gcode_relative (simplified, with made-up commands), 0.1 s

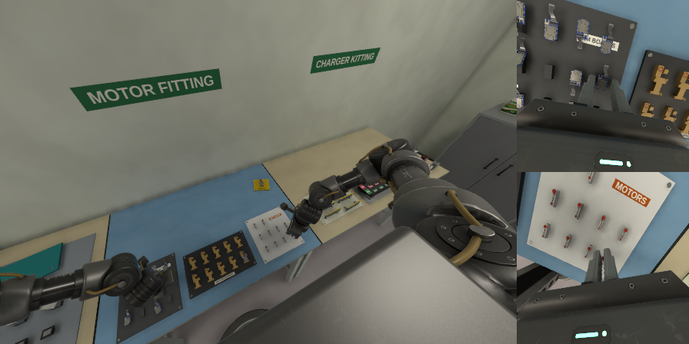R 387 -325 43, 19 15 -97, 63 -77 0, 6. L 434 207 21, 31 1 -95, 0 -100 0, 28. Base. Camera 123 -37 797, 63 -31 -71, -44 -90 0

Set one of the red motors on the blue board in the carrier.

T1 G91 G1 X1.9 Y17.8 Z1.4 A0.1 B0.0 C0.7 S5.8
